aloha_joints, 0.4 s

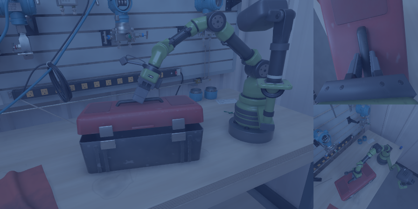R joints -31 42 79 5 34 -14, 389 258 214, 37 36 -86, 48 -86 -15, 22. Camera 75 871 449, 35 -87 -36, -93 -36 -4
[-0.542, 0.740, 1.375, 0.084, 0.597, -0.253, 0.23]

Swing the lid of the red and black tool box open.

[-0.283, 0.756, 1.294, 0.608, 0.953, -0.846, 0.00]
